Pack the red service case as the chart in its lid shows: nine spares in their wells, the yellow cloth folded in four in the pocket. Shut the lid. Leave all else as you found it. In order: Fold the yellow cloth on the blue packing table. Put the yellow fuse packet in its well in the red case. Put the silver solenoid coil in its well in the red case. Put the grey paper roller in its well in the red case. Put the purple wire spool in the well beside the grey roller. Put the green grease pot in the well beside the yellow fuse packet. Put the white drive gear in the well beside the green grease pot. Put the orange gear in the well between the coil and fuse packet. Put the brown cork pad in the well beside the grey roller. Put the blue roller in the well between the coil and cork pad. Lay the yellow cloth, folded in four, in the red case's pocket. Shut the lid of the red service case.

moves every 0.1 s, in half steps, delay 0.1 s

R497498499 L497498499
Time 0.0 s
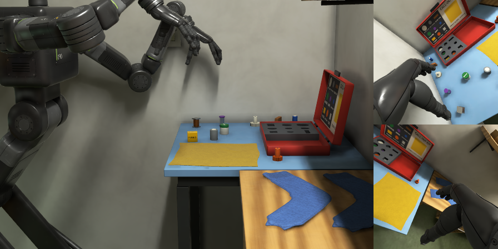C513 R493531641500600500599500486096t515488623i521606624m504606625r487607622l472604602e437510577 L514551753500600500401500514096t515512623i521394624m504394625r487393622l472396602e451566770

R498498501
R498502505505500502500
R497508515513502502500
R496514525523506503500
R496518534532508507500
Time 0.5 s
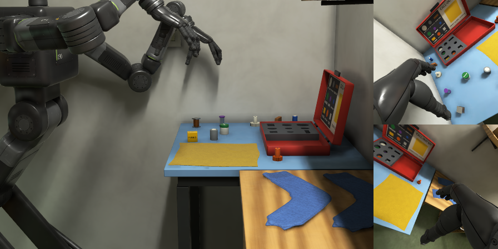C513 R493532644498600507599503485096t515488623i521606624m504606625r487607622l472604602e438512577 L514551753499600500401499514096t515512623i521394624m504394625r487393622l472396602e451566770

R496520546543510510500e499528498
R495522556552514514500e499534498
R491522562561520518500e496540497
R490520568569524525500e495550498
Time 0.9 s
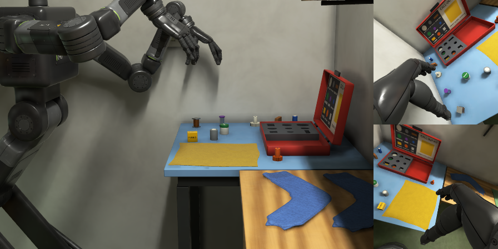C513 R492537655492592538596517479096t515488623i521606624m504606625r487607622l472604602e438519577 L514551753499600500401499514096t515512623i521394624m504394625r487393622l472396602e451567770

R490512572575528531500e493554499
R490506572582532539500e491560500
R491496569589538548500e487566501
R495486560594542557500e481570499
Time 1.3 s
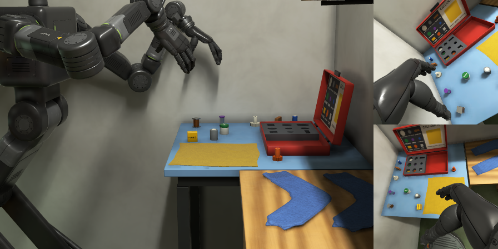C513 R491537671486557581583551479096t515488623i521606624m504606625r487607622l472604602e436530577 L514551753499600500401499514096t515512623i521394624m504394625r487393622l472396602e451566770

R501476550599546566500e478570501
R508472535601548576500
R519468517603548584500
R529470495604548591500
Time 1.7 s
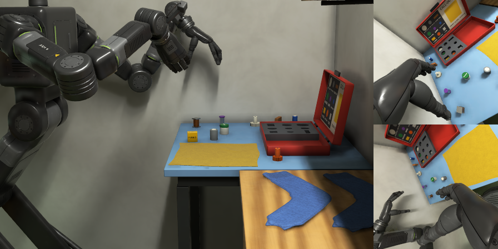C513 R494528679508484598538592512096t515488623i521606624m504606625r487607622l472604602e431544577 L514551753499600500401499514096t515512623i521394624m504394625r487393622l472396602e451566770

R541476475605546597500e455572502
R548488455609544604500
R555502435609540604500
R557520417613538606500
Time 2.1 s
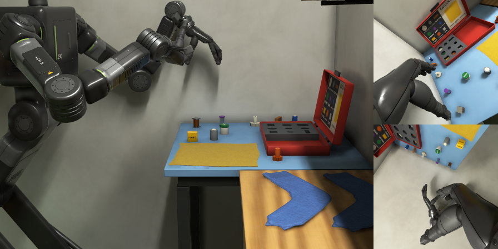C513 R504525671552448568495577563096t515488623i521606624m504606625r487607622l472604602e422557578 L514551753499600500401499514096t515512623i521394624m504394625r487393622l472396602e450566770

R555536402611536603500
R548554395612534600500e437558506
R543570389610532594500e436556509
R533584387611532587500e435552511
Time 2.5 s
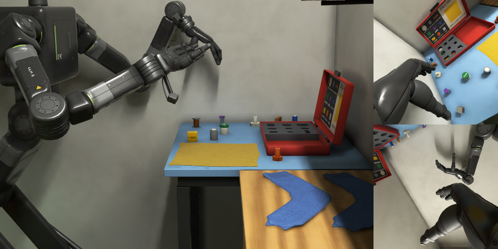C513 R516535649593468516484505599096t515488623i521606624m504606625r487607622l472604602e411568579 L514551753499600500401499514096t515512623i521394624m504394625r487393622l472396602e451566770

R523594386609532579500
R510600391604532570500
R500606394600534563500
R491606399593534555500e443524505
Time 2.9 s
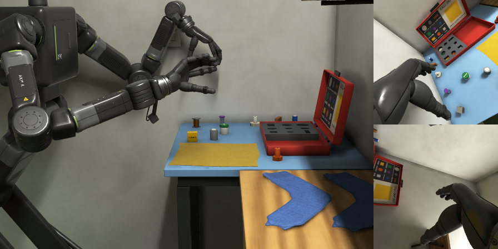C513 R519556627598516490518440578096t515488623i521606624m504606625r487607622l472604602e398575580 L514551753499600500401499514096t515512623i521394624m504394625r487393622l472396602e451566770

R483602409585534549500
R477592419575532540500
R475584431567532533500e457514506
R474574441557528528500e464512505
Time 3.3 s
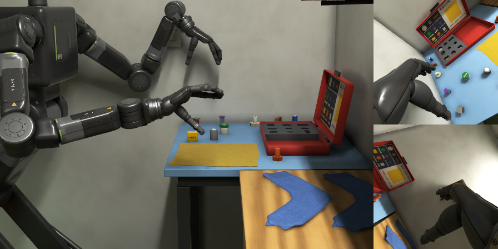C513 R516576611586549487551420533096t515488623i521606624m504606625r487607622l472604602e389578581 L514551753499600500401499514096t515512623i521394624m504394625r487393622l472396602e451566770

R475562452547526522500e470508503
R476550461537520516500e476506502
R482534471526516510500e482504501
R487520482516510507500
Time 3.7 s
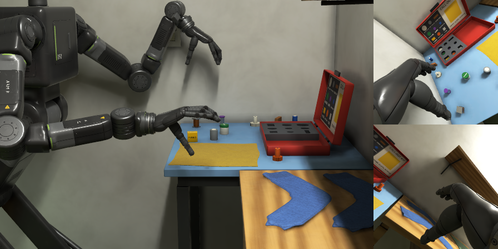C513 R511587603578562491562422504096t515488623i521606624m504606625r487607622l472604602e384580581 L514551753499600500401499514096t515512623i521394624m504394625r487393622l472396602e451566770

R493508492
hold
hold
hold
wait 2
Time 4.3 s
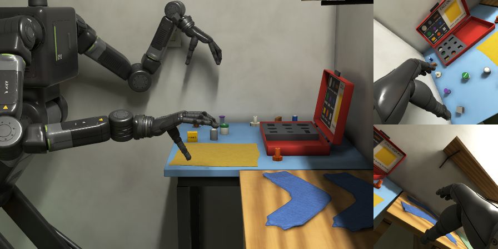C513 R510589602577564491564423500096t515488623i521606624m504606625r487607622l472604602e383580581 L514551753500600500401499514096t515512623i521394624m504394625r487393622l472396602e451566770

R498496501
hold
R498496501
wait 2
B501497503
B504487515
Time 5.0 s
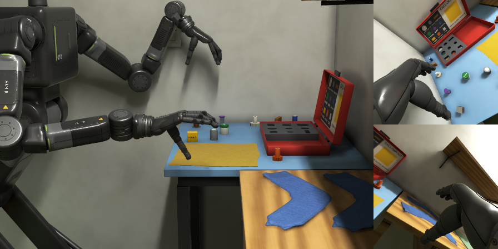C513 R511588602577564491564423501096t515488623i521606624m504606625r487607622l472604602e383580581 L514551754500600500401500514096t515512623i521394624m504394625r487393622l472396602e451566770

B509472533
B513459548
B514455552
B513460545
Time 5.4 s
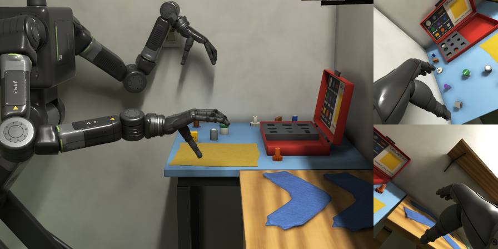C513 R524588602577564501563423508096t515488623i521606624m504606625r487607622l472604602e398579567 L508550752500600500400500501096t515512623i521394624m504394625r487393622l472396602e444566762

B508475529
hold
hold
hold
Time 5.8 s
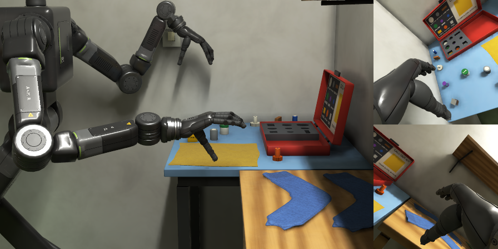C513 R528588604577564504563423511096t515488623i521606624m504606625r487607622l472604602e406580562 L507551754499600500400499497096t515512623i521394624m504394625r487393622l472396602e440567759

hold
hold
hold
hold
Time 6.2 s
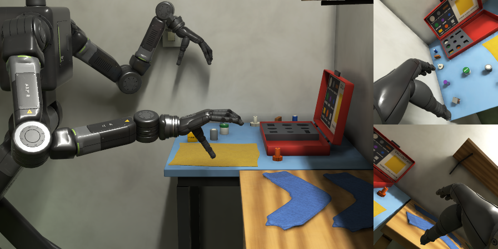C513 R527588603577564504563423511096t515488623i521606624m504606625r487607622l472604602e406580562 L506551753499600500400499497096t515512623i521394624m504394625r487393622l472396602e441566759

hold
hold
hold
hold
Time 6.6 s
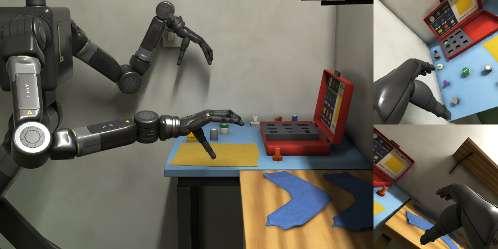C513 R527588604577564504563423511096t515488623i521606624m504606625r487607622l472604602e406580562 L506551754500600500400500497096t515512623i521394624m504394625r487393622l472396602e441566759

hold
Li501500500r500507501l500501500
Li502500500m501500500r500533498l502518507
Lm502500500r502561474l505549500
Li502500500r502553453l507561474
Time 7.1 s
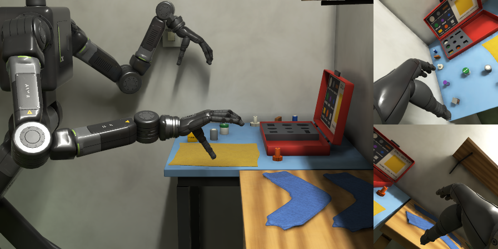C513 R527588604577564504563423511096t515488623i521606624m504606625r487607622l472604602e406580562 L506551754499600500400499497096t515512623i523395624m505394625r486433616l474420609e441566759

Lr504527453l505541452
Ll503514463
Lr500501492l500500483
Lr500500498
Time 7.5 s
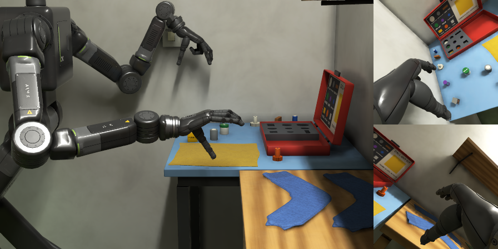C513 R527588604577564504563423511096t515488623i521606624m504606625r487607622l472604602e406580562 L506551754499600500400499497096t515512623i524395624m506394625r490460570l479462564e441566759

Lr500500498l500499497
Ri501500500r500494501l500499501 Lr500500498
Ri502500500m501500500r500467498l502482507 Lr500500498
Rm502500500r502439474l505451500
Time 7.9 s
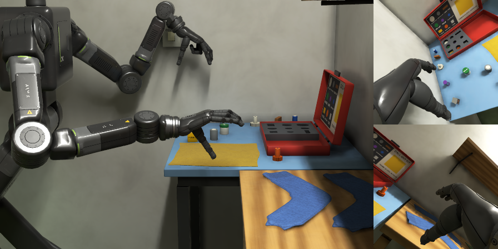C513 R527588604577564504563423511096t515488623i522605624m504606625r487594623l472599605e406580562 L506551754499600500400499497096t515512623i524395624m506394625r490460567l478461560e441566759

Ri502500500m502500500r502447453l507439474 Lr500499499
Rr504473453l505459452
Rl503486463 Lr500500499
Rr500499492
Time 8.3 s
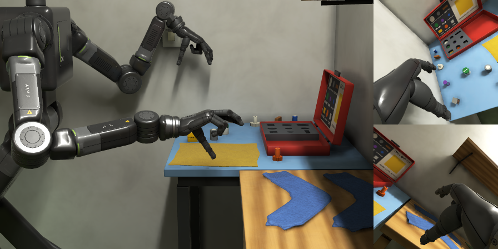C513 R527588604577564504563423511096t515488623i524605624m506606625r490540570l478538564e406580562 L506551754499600500400499497096t515512623i524395624m506394625r490460566l478461560e441566759

Rr500500498l501500497
R498498508501502506500t500505501i500492501m500495500r500500496l500501496 L502506487t500495501i500508501m500505500e495502503
R497502527503506517500t500510501i500486501m500489500 L510526465500502500500t500490501i500514501m500511500e486508508
R494504542502508529500t500511501i500487500m500488500l500501498 L520546438500504500500t500489501i500513500m500512500e479512512
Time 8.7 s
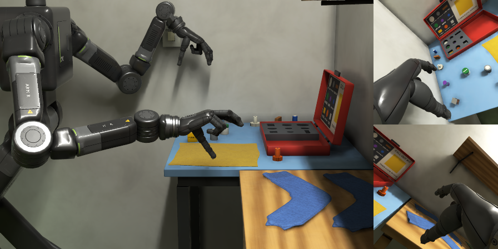C513 R527588605574567503566426509090t515493624i524596626m506601625r490540566l478539560e408578561 L507552751500600500400500498090t515507624i524404626m506400625r490460566l478461560e440567760

R491510553502508536500t500513500i500489500m500488500 L526564421500506500500t500487500i500511500m500512500e482522496
R491510553503508537500t500511500i500495500m500489500 L530568412499508498500t500489500i500505500m500511500
R492510555503510537500t500505500i500496500m500495500 L529574405499508498500t500495500i500504500m500505500
R491510553503510537500t500503500 L529570405499506498500t500497500
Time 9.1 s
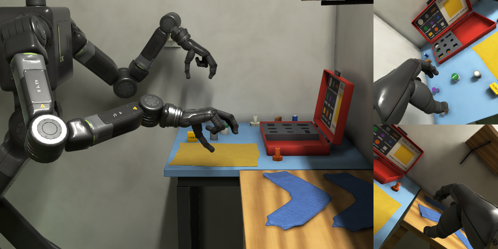C513 R525591615557582500582443503065t515507624i524586625m506587625r490540566l478539560e418575562 L513565735500600500400500502065t515493624i524414625m506413625r490460566l478461560e438572756

R491508553502510536500t500513500i499493500m500495500r500501498l501500498 L529570408499506498500t500487500i499507500m500505500r500500498l501500498
R491510553503508537500t500503500i500498500m500498500r500501500l501500500 L529570408499506498500t500497500i500502500m500502500r500499500l501500500
R492508555503510537500t500498500i500502500r500500501 L530572407501508497500t500502500i500498500r500500501
R493510552503510537500l500500501e557498553 L530572407r500500501l500500501
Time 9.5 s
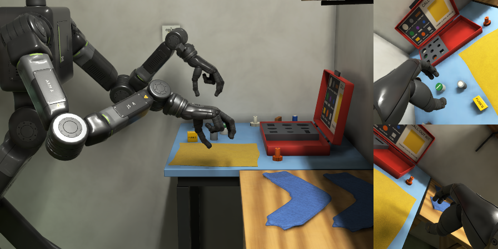C513 R523594625535594499593465497058t515511624i524583625m506585625r490540566l479539559e429576571 L518579717500600500400500506058t515489624i524417625m506415625r490460566l479461559e437577746

R491512553502510536500i500502500 L530570407500506500500i500498500
R492518551502508536500 L528570411499506498500e506504467
R491528553502508536500 L525574415499508498500e510496485
R493542545503508530500 L520578434e507494501
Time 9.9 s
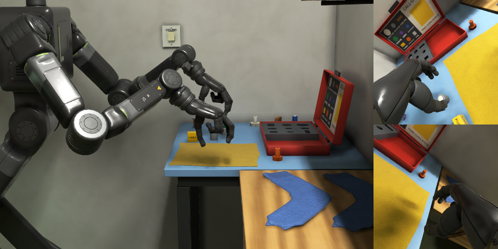C513 R521599636509600499599491491061t515508624i524585625m506585625r490540566l479539560e438576582 L525595698500600500401500511062t515491624i524415625m506415625r490460566l479461560e438578739

R495558535502506524500 L513582454499504498500e499502498
R495564519501504513500 L507580475e494504506
R496556509 L501570490e491504512
R497544502500502500500 L499554498e492504511
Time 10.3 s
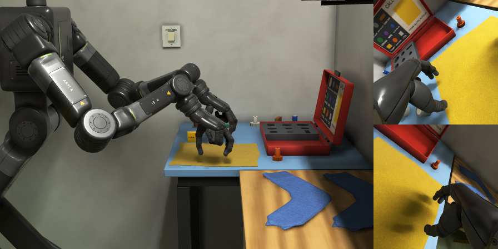C513 R520610640501600500599499488061t515508624i524585625m506585625r490540566l479539560e439578588 L526609694501600500401501512062t515492624i524415625m506415625r490460566l479461560e438578740

R498530501 L498538501
R500520500 L498524501
R500508500 L498510501
hold
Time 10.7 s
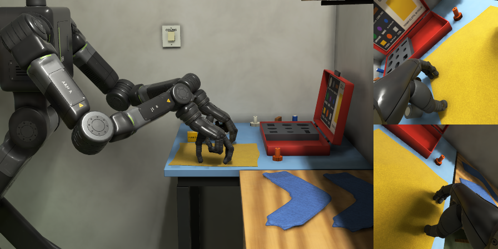C513 R520614640501600500599499488062t515508624i524585625m506585625r490540566l479539560e438579589 L526614694501600500401501512062t515492624i524415625m506415625r490460566l479461560e437579740

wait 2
Rt500504500i500497500m500498500 L500504500t500497500i500503500m501503500
Rt500506500i500495500m500495500 Lt500495500i500505500m501505500
Ri500495500 Li500505500m500505500
Ri500495500m500495500 L498504501i500505500m500505500
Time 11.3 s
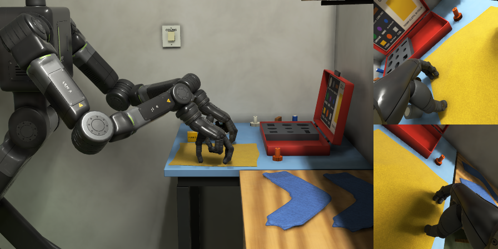C513 R520614640501600500599499488057t514509624i524582625m506582625r490540566l479539560e438579589 L526614693501600500401501512057t514491624i524419625m507418625r490460566l479461560e437579740

Rt501505500i500495500m500495500 Lt501495500i500505500m500505500
Rt501505500i500495500m500495500 L498504501i500505500m500505500
Rt501505500i500495500m500495500 Lt500495500i500505500m500505500
Rt500505500i500495500m500496500 Lt500495500i500505500m500505500
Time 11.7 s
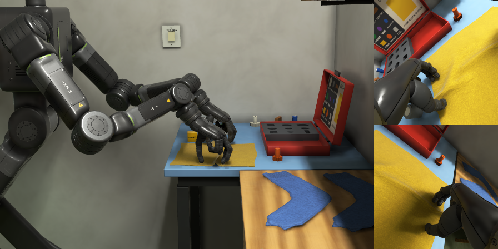C513 R520614640501600500599499488049t515512624i524576625m506576625r490540566l479539560e438579589 L526614693501600500401501512048t515488624i524425625m506425625r490460566l479461560e437579740

Rt500505500i500495500m500496500 Lt500495500i500505500m500505500
Rt500505500i500495500m500496500 Lt501495500i500505500m500505500
Rt501505500i500495500m500496500 Lt501495500i500505500m500505500
Rt501505500i500495500m500496500 Lt500495500i500505500m500505500
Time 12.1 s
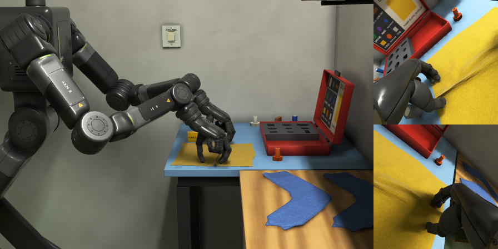C513 R520613640501600500599499488040t514515624i524570625m506570625r490540566l479539560e438579589 L526614693501600500401501512039t515485624i524431625m506431625r490460566l479461560e437579740

Rt501505500i500495500m500496500 Lt500494500i500505500m500505500
Rt500505500i500495500m500496500 Lt500494500i500505500m500505500
Rt500505500i500495500m500496500 Lt501494500i500505500m500505500
Rt500506500i500495500m500496500 Lt501494500i500505500m500505500
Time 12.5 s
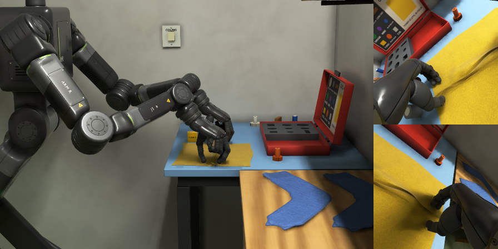C513 R520613640501600500599499488030t515519624i524564626m506565625r490540566l479539560e438579589 L526614693501600500401501512028t514480624i524438626m506437625r490460566l479461560e437579740

Rt500506500i500494500m500496500 Lt500494500i500505500m500505500
Rt500506500i500494500m500496500 Lt500494500i500506500m500505500
Rt500506500i500494500m500496500 Lt500493500i500506500m500505500
Rt501506500i500494500m500496500 Lt500493500i500506500m500505500
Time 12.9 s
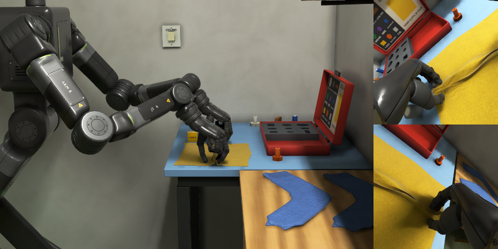C513 R520613640501600500599499488019t514524624i524557626m506560625r490540566l479539560e438579589 L526614693501600500401501512017t515475625i524444626m506443625r490460566l479461560e437579740

Rt501506500i500494500m500496501 Lt500493500i500507499m500505500
Rt500506500i500494499m500496500 Lt501493500i500507499m500505500
Rt500506500i500494498m500495500 Lt501492500m500505500
Rt500506500m500495500 Lt501492500i499503499m500505500
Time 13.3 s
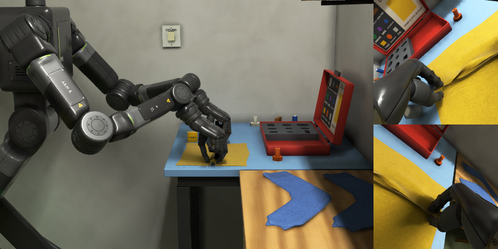C513 R520613640501600500599499488006t515530625i524550625m506555625r490540566l479539560e438579589 L526614693501600500401501512004t515469625i524451625m507449626r490460566l479461560e437579740

Rt500506500m500495500 Lt500495499m500502499
Rt500507500m500495500 Lt502479493i497507497m499510495r500500499l500500499
Rt501510497i498498500m500496498 Lt504464484i495514493m497517490r500500497l500500497
Rt503527489i496490496m499489493r500500497l500500498 Lt506456476i493519490m496521486l501500497
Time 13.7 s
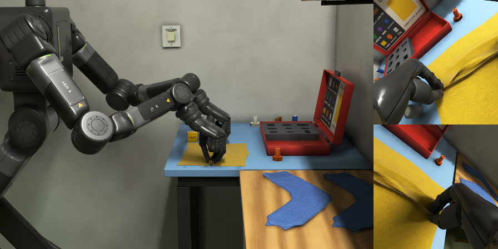C513 R520613640501600500599499488000t515534626i525548625m506549626r490540566l479539560e438579589 L526614693501600500401501512000t515466625i523453624m508451626r490460565l479461559e437579740

Rt505539479i493482491m498482488l501500497 Lr500500497l501499497
Rt506542476i493480489m498481487r500500497 Lr500500497l501499497
Rt506541477r500500497l501501497 Lr500500497
Rm498481488r500500497 Lt506457476r500500497l500500498
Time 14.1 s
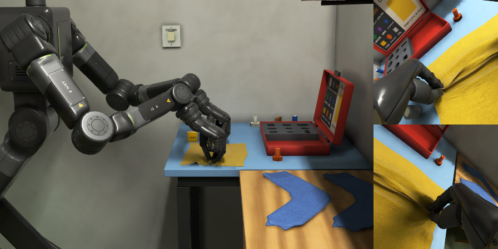C513 R520614640501600500599499488000t515537624i524548625m506549625r490540562l479539556e438579589 L527614693501600499401501512000t515465625i523454624m506452625r490460561l479460555e437579740

Rr500500497l500500498 Lr500500497l500500498
Rr500500497l500500498 Ll500500498
Rl500500498 Lr500499498l500499498
Rr500501498l500501498
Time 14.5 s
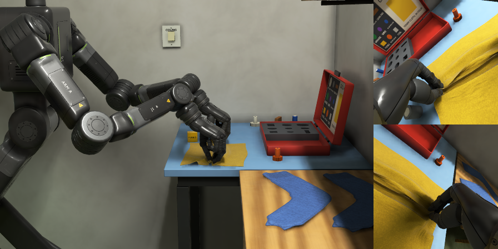C513 R520614640501600500599499488000t515537624i524548625m506549625r490540559l479540553e438579589 L527614693501600499401502512000t515465625i523454624m506452625r490460558l479460552e437579740

R498494497r500501498l500501498 L497494504
R497474495 L498474505r499499499l500499499
R503450494r500501499l500501499 L505450504m497520486
R513430495 L513432502r499499499
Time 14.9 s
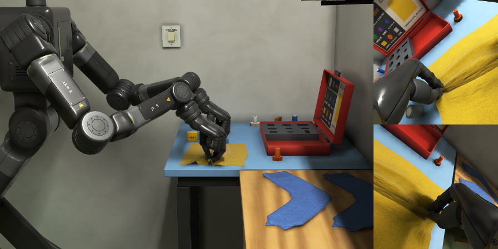C513 R520610640501600500599499487000t515538624i524548625m506548625r490541557l478541551e439578589 L527610694501600500401501512000t515465625i524454624m506453625r490459556l478458551e438578740

R524424493r499501499 L523424501m497520487r500498499
R534420495r499501499 L532420500
R542420493r500502499 L540418498
R546418492e549454509 L544416496
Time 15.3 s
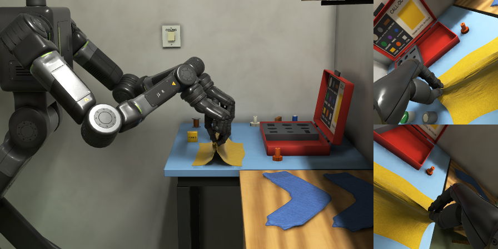C513 R526595639501600500599499488000t515538624i524548625m506548625r490542556l478542551e446573590 L532596693501600500401501512000t515465625i524454624m506453625r490457556l478458551e445572738

R550424490499500498500r500501500e546452508 L551422497501500497500
R557432491499500494500 L559430494501500493500
R566444490499500489500 L568440494499500489500
R574454488498500485500 L574450493498500485500
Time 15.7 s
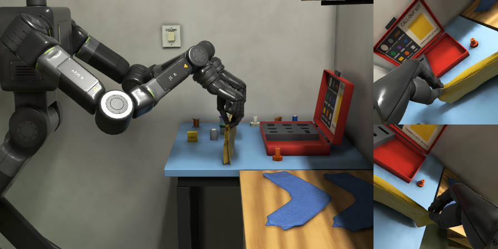C513 R537583638504600500599496488000t515538624i524548625m506548625r490543556l478542551e454564593 L544583691504600499401504512000t515465625i524454624m506453625r490457556l478458551e454562734

R574464488497500483500 L572462494498500485500
R563470490498500485500 L564470496498500485500
R544478493499500489500 L546478497500500488500
R522488494 L522486499
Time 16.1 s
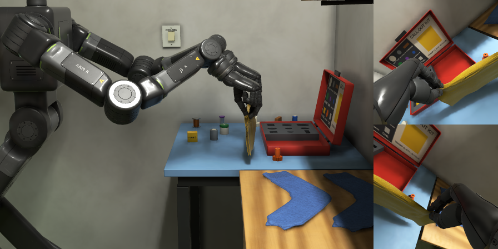C513 R550577636512599499598488488000t515538624i524548625m506548625r490543556l478542551e459559596 L556577690513599498402513512000t515465625i524454624m506453625r490457556l478458551e459555729

L505494502
hold
hold
hold
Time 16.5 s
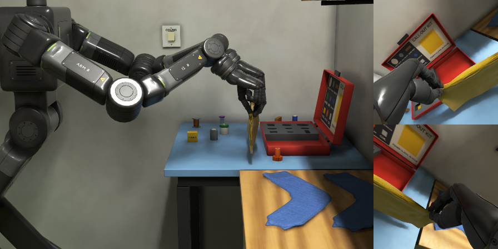C513 R551576636513599498598486488000t515538624i524548625m506548625r490543556l478542551e459558596 L557576690514599499402514512000t515465625i524454624m506453625r490457556l478458551e460554728

hold
hold
hold
hold
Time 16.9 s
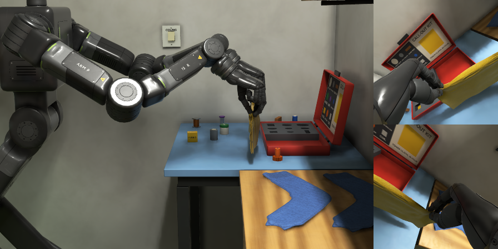C513 R551577636514599498598486488000t515538624i524548625m506548625r490543556l478542551e459558596 L557577690514599499402514512000t515465625i524454624m506453625r490457556l478458551e460554728

hold
hold
hold
hold
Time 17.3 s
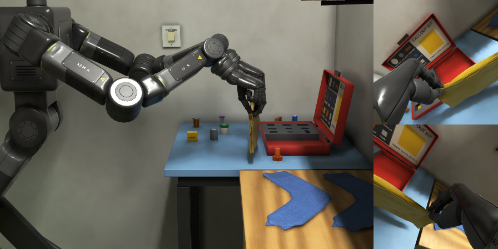C513 R551577636514599498598486488000t515538624i524548625m506548625r490543556l478542551e459558596 L557577690514599499402514512000t515465625i524454624m506453625r490457556l478458551e460554728

hold
hold
hold
hold
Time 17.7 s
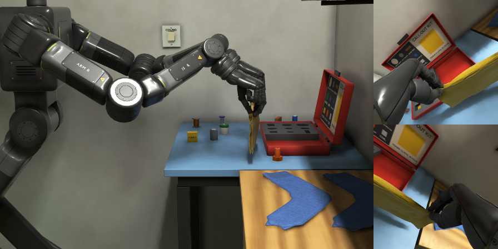C513 R551577636514599498598486488000t515538624i524548625m506548625r490543556l478542551e459558596 L557577690514599499402514512000t515465625i524454624m506453625r490457556l478458551e460554728

hold
hold
R479520500498500492500 L479520507498500492500
R460542502498500485500 L459542509498500485500
R441562506497500479500 L442562512498500480500
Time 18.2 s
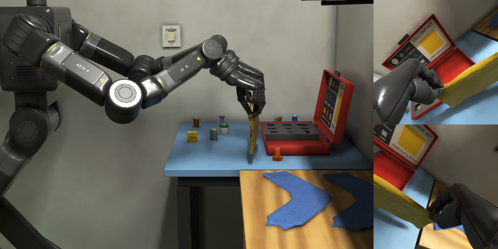C513 R548580636518598498598482488000t515538624i524548625m506548625r490543556l478542551e456563594 L555580690518598498402518512000t515465625i524454624m506453625r490457556l478458551e456560731

R438558505496500477500 L440556511499500478500e434574553
R436560504496500477500 L436558513496500477500e429568556
R434560505496500477500 L433558512497500474500e421566551
R434558505498500476500 L433558512498500476500
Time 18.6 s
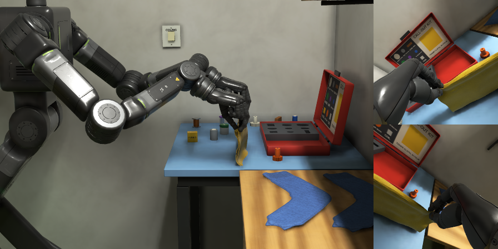C513 R537591637532595496594468488000t515537624i524548625m506548625r490543556l478542551e444574588 L544591692532594496406533511000t515465625i524454624m506453625r490457556l478458551e443574741

R434558505497500474500e430546473 L432558511498500476500
R432556506497500474500e429542476 L433556512497500474500
R431556507496500472500e426540482 L433556512496500472500
R431554507496500472500e423538486 L433554512498500471500
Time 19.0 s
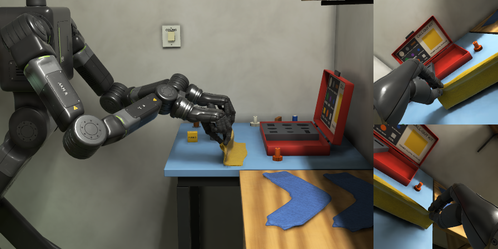C513 R524602639549587494586450489000t515537624i524548625m506548625r490543556l478542551e430582584 L531602693549587493414550510000t515465625i524454624m506453625r490457556l478458551e426585745

R431556504495500471500e423534490 L431554512498500471500
R436550504496500472500 L435550511499500473500
R443542505496500477500t505540478i493480490 L443542509498500476500t506458478i493518490m497519487
R463528503t504531485i496488494m499489492r500499502l500499501 L463530507t504468485i496511494m498512491r500501502l500501501
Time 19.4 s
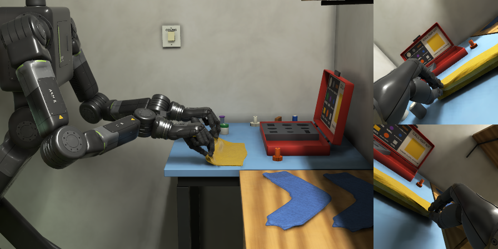C513 R514610640562578492578438490000t515537624i524548625m506548625r490543556l478542551e417588583 L521610694562578492422562510000t515464625i524454624m506453625r490457556l478458551e406593743

R484514500499500494500t501511495i499503499m500503497r500497504l501498505 Lt502487495i499496499m500497497r500502506l501502506
Rt500496500i500512501m501513500r500498506 Lt501503500i502487501m500486500r500501506l500501506
Rt499492500i499514500m501514501l501499506 Lt500506500i504485501m500486500r500501504l501501506
Rt498490502i498511500m500511502 Lt499509501i502489500m500489501r500500502l500501504
